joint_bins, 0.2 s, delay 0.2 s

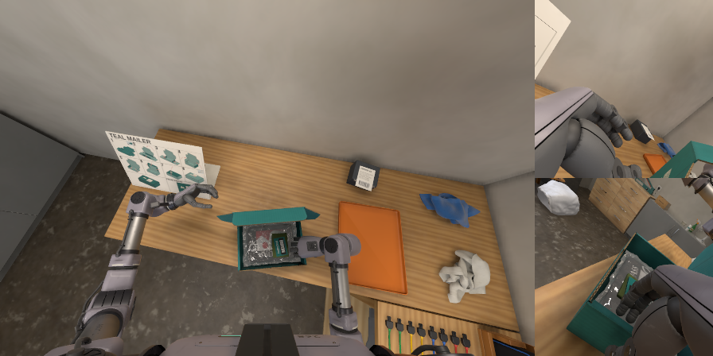R joints -27 -2 121 38 -97 -92, 200 -150 861, 0 5 -100, -8 100 5, 36, tips 15 22 124, 23 73 125, 5 73 125, -13 72 121, -34 73 109. L joints -2 32 87 119 -76 -9, 385 215 1011, -37 -92 -11, -93 38 -2, 30, tips 15 -24 124, 22 -69 125, 5 -69 125, -13 -69 122, -33 -70 109. Torso joints 598. Base. Head 0 69. Camera 216 0 1685, 36 0 -93, 0 -100 0

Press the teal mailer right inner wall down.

128 128 128 128 128 128 83 128 131 128 128 126 128 128 125 128 128 126 128 129 125 128 128 128 128 128 128 128 81 128 128 128 128 128 128 128 128 128 128 128 128 128 128 128 128 128 128 128 128 128
